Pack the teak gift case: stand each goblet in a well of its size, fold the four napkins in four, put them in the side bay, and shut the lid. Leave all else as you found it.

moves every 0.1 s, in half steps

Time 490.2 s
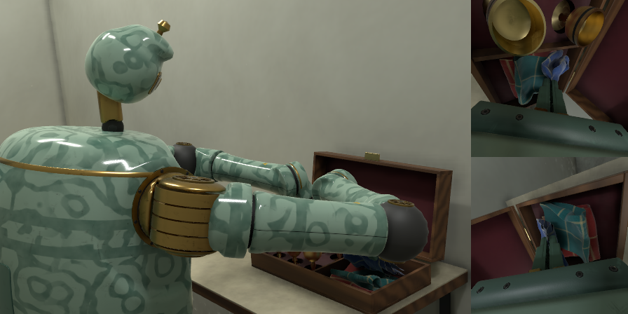C513 R565629547542582538430556456003e552579455 L555628559561579504570444544002e460576594

R496502498 L497502496
R494506495 L494504495
R490508493 L490506493
R487510491 L487510491
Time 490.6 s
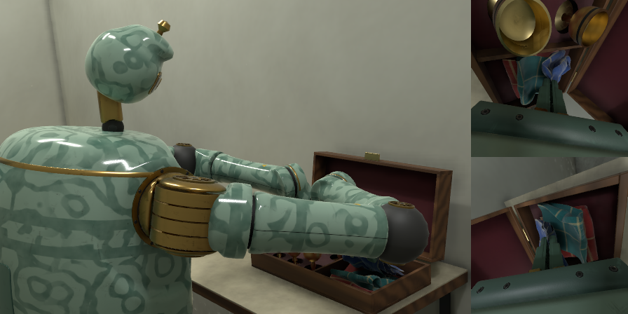C513 R564630546542582538430556456003e552580454 L554629558561579504570444544002e460577595

R486512488 L486512488
R488512489 L488512489
R488512489 L488514489
R487514491 L486514488499502502500
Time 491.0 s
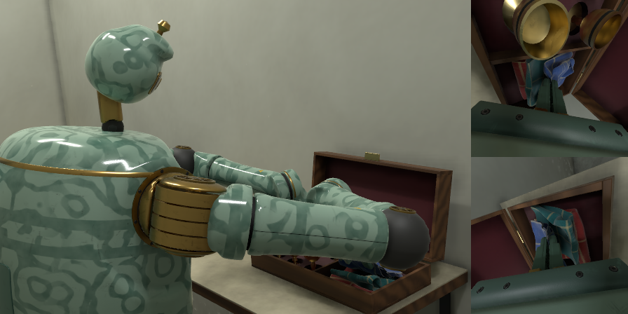C513 R562633544542582538430556456003e552582453 L552632556561579504570444545002e459578595

R485514490 L486512488
R486512488497500501500 L487512491499500502500
R488512489496500503500 L487512491498500504500
R489512490e501496498 L488512489
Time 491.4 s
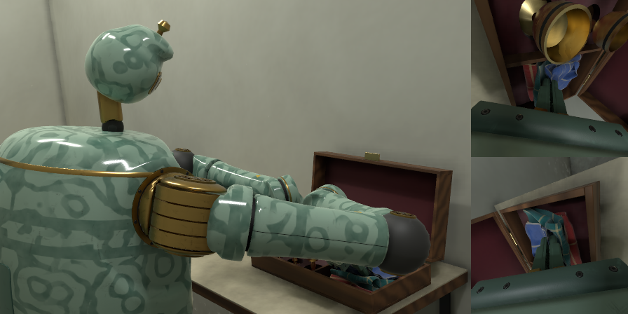C513 R559636542541583536429555455003e552583452 L549635554560580503571446545002e459580595

R491510491499500502500e500496496 L489510490499500502500
R492506494 L492506494
R493504496499500502500 L495504497499500502500
L496502498
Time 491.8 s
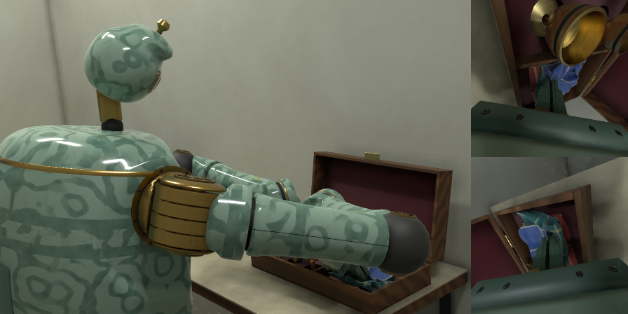C513 R557638541541584536429554455003e551583451 L547636552559581502572447545002e458581595

hold
hold
hold
hold
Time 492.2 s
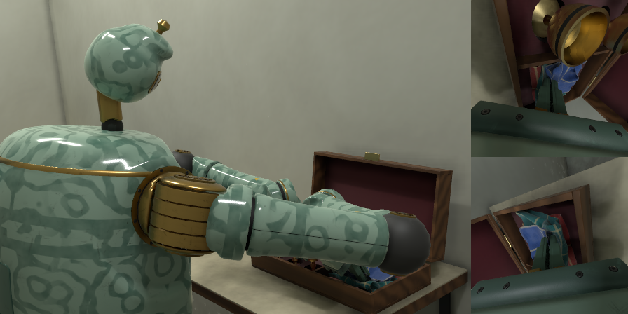C513 R557638541540584536429553455003e551583451 L547637552558581502572447545002e458581595

hold
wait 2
R500498500500500500504 L500498500500500500510
R502496501500500500511 L502498501500500500512
R505494503 L505494503
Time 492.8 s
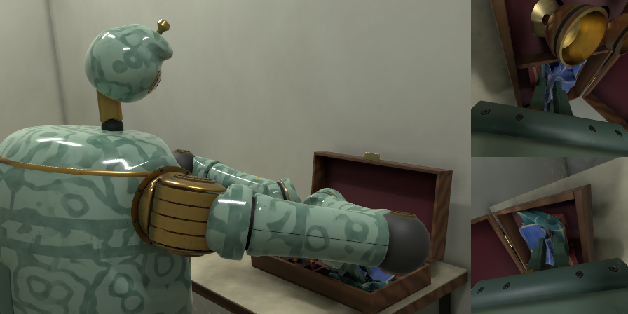C513 R557638541540584536429553455014e552583451 L547636552558581502572447545014e459581595

R507492504500500500514 L507492504501500498514
R505488503 L506488505
R504486502 L503486504
R497482496 L495482502
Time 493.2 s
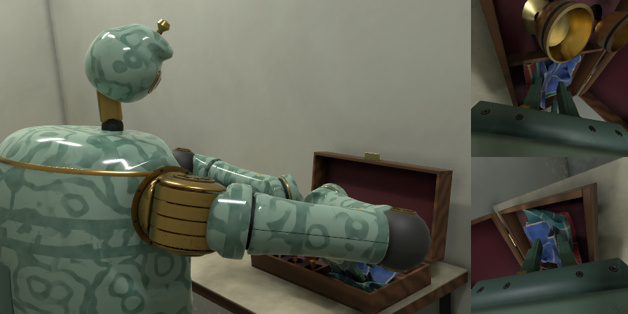C513 R559635541540584536429553455028e552582452 L549634553559581502572447545028e459579595

R491480491 L487480500
R488478489 L483478498
R488478489 L483478498
R489478490 L483480498
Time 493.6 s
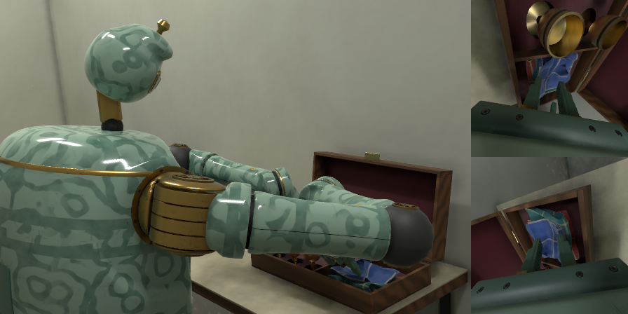C513 R556631539540584536429553454028e552579450 L545630553559581502571446545028e457577597

R488478487 L483478498
R489474481 L480474499e494476512
R492466476 L477468497
R492464471 L474466498
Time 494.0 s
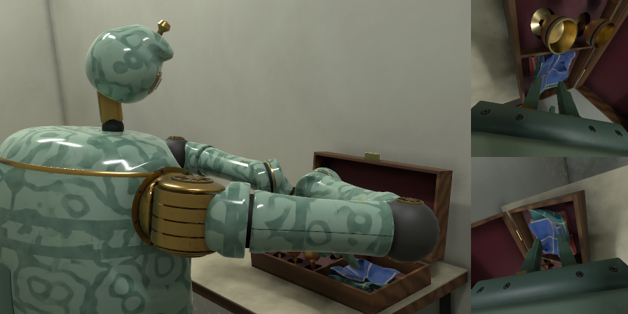C513 R555626536540584536429553454028e553576447 L542625553559581502571446545028e456573600

R493464470 L474464498
R494464472 L473466500499500502500
R497464476499502502503 L472468506500498504503
R497470485493500505500 L471472521501494512500
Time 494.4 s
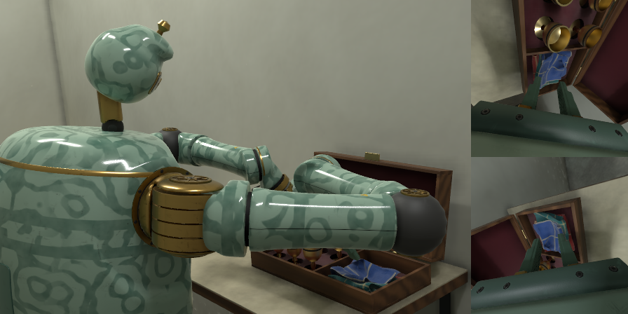C513 R554617529540585535428552455031e554572442 L535617554557582503572448546031e453568603

R496478494488498510500 L468478533502492519500
R497480501486498513500 L467480544502490523500
R496480503484498514503 L468482544502490523503
R496480503485498512500 L468482544502490523500
